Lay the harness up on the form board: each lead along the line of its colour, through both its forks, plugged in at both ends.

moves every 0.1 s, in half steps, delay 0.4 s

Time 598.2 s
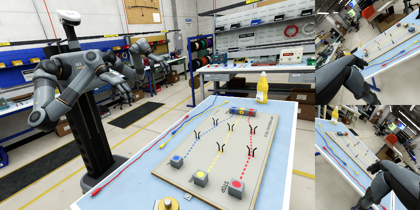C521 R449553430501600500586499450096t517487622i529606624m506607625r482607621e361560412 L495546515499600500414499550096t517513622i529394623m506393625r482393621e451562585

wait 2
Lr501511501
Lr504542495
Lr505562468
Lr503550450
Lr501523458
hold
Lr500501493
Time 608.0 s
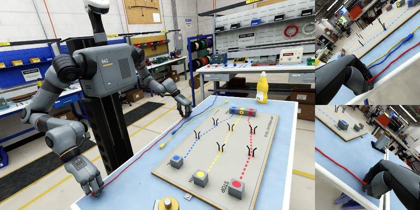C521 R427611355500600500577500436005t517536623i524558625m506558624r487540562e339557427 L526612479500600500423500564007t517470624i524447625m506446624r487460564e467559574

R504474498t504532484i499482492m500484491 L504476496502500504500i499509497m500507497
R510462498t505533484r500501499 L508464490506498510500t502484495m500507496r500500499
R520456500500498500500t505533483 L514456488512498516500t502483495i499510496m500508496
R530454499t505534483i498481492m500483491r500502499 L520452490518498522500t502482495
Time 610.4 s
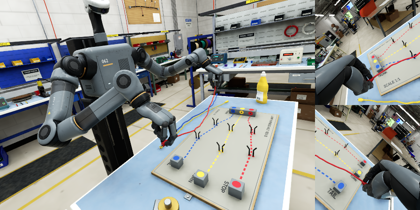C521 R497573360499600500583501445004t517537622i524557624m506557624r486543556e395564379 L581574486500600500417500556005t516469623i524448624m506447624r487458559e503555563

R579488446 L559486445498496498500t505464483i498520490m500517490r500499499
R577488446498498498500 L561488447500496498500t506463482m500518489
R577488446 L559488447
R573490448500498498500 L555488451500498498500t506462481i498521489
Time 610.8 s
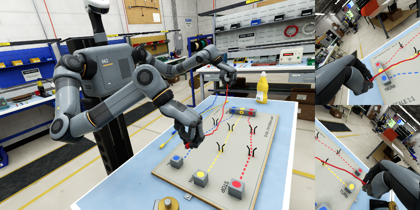C521 R515570349499600500584501446004t517537622i524557624m506557624r486543556e412558374 L594572474500600500416500554004t516468623i524448624m506447624r487458558e517552551

R563492457500498498500 L547490457
R551492463498498498500 L539492463
R535494473t506535481m500481489 L527494473498498500500
R522496482 L518496484
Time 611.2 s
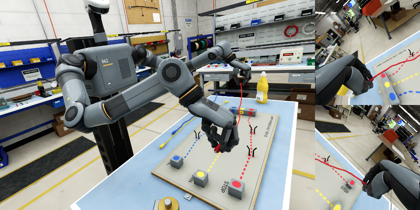C521 R532568337499600500585501447004t517537622i524557624m506557624r486543556e429548373 L608569462500600500415500552004t516468623i524448624m506447624r486457557e526548536

R510500492 L508496492
L502498500500500498500
hold
hold
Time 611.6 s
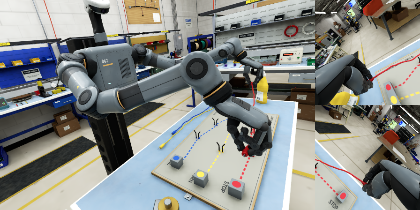C521 R543566329499600500586501449004t517537622i524557624m506557624r486543556e442538375 L616567455500600500414500552004t516468623i524448624m506447624r486457557e531544525

hold
hold
R498506502 L496506502
R494514506 L492516504
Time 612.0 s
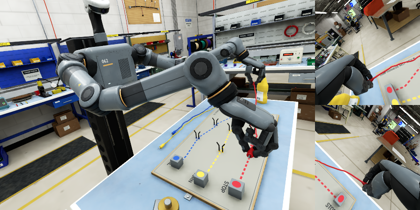C521 R545566328500600500586500449004t517537623i524557624m506557624r486543556e443537375 L618567453500600500414500551004t516468623i524448624m506447624r486457557e532543523

R492532508502506498500 L490532504498502502500
R494546510502510498500 L490548502
R500562516502516498500 L488560496498504502500
R507568524502520498500 L484566484496506502500
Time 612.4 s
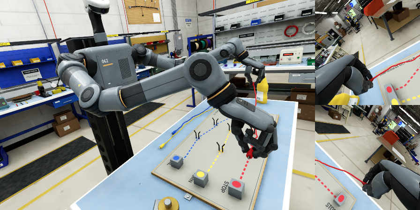C521 R545567328500600500586500449004t517537623i524557624m506557624r486543556e443537375 L617568454501600500414501551004t516468623i524448624m506447624r486457557e532543524

R513562538502520498500 L477564471
R517552550502518498500 L471554461498504500500
R519548558502514498500 L467548455496506502500
R517544558 L467544455496508502500
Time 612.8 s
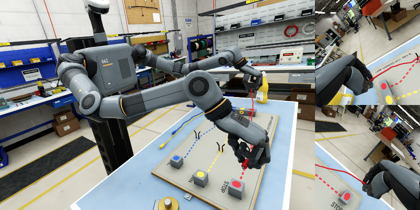C521 R544578331501600501581500441004t517537623i524557624m506557624r486543556e441543377 L615579453499600498415500553004t516468623i524448624m506447624r486457557e529548525

R513546544500498500500 L475546465498514500500
R509550530500490500500 L485550476498520500500
R504550514502482500500 L494550490500524500500
R500546504502478500500 L498544498500524500500
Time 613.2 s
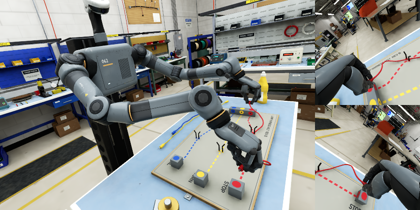C521 R548590342503600503573500431004t517537623i524557624m506557624r486543556e442550383 L608591444498600496417500556004t516468623i524448624m506447624r486457557e526553523

R498532500500482498500e494500492 L500532500500518500500
R498520498500488498500 L500522500500512500500
R498508498500494500500
R498502500500498500500 L500502500
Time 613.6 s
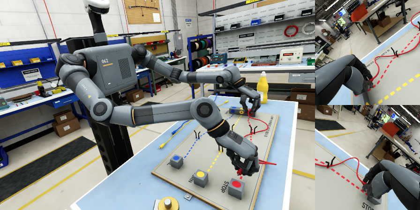C521 R550600347503600504579500439004t517537623i524557624m506557624r486543556e443553387 L606602440497600496427500568004t516468623i524448624m506447624r486457557e524555520

R500500500
hold
hold
R500498498 L500498502
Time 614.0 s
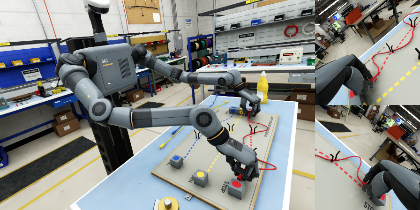C521 R550604347503600504584500445004t517537623i524557624m506557624r486543556e442553386 L605606440496600496432500574004t516468623i524448624m506447624r486457557e524555519

R500498496 L502500504
R498500494 L504500506
R496500494 L506500506
R492500492 L506498508
R492500490 L506498510
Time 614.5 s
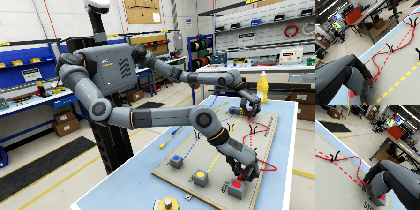C521 R550604347503600504583499445004t517537623i524557624m506557624r486543556e442553386 L606606440496600496432500574004t516468623i524448624m506447624r486457557e524555519

R492500490 L506500510
R492500492 L506502510
Lt507463481i498522488m500519488r500500499
hold
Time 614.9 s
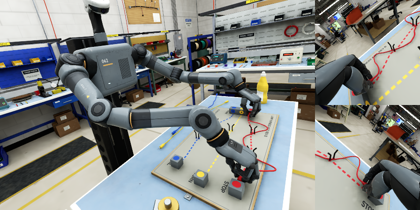C521 R549604345503600504583499445004t517537623i524557624m506557624r486543556e441553385 L607606442496600496432500574004t516468623i524448624m506447624r486457557e525555520

hold
R494500494 L502500508
R492500494
R488502490 L504500514
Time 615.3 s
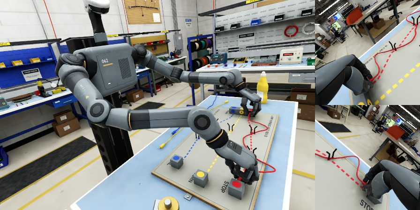C521 R548604344503600504584499445004t517537623i524557624m506557624r486543556e440553385 L608606443496600496432501574004t517468623i524448624m506447624r486457557e525554520

R484502486 L508500520
R480502484t505534482i498478489 L511500524
R480502484 L509502524t505463482
R476502483 L511502530
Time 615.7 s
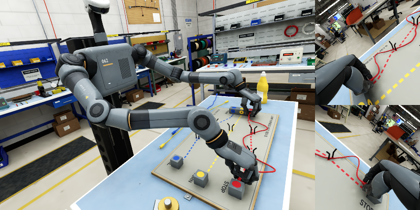C521 R548604344504600504584499445004t517537622i524557624m506557624r486543556e440553385 L608606443496600496433501574004t517467623i524448624m506447624r486457556e525554520

R474502481t505536480i498480490 L513502534t505462480i498521489m500518489
hold
R476504479
hold
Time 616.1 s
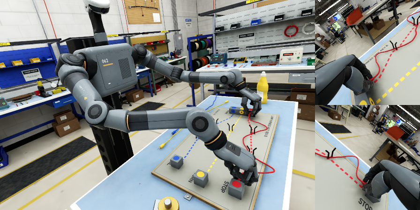C521 R547604343505600504584499446004t518538622i524558624m506558624r486543556e439554384 L609606444496600495433501574004t518467623i524447625m506447624r486457556e525554521

hold
R484502484 L508502522e504494510
R490500492 L504500514
R496500498 L500500506
R500498502 L496498500
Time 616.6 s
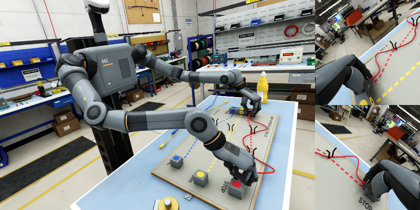C521 R546604344505600505585498447004t518540622i525560625m506559625r486543556e438554384 L609606444496600494433502575004t518466623i524446625m506446625r486457556e525554521

R500498502 L496498498
hold
R498498502
hold
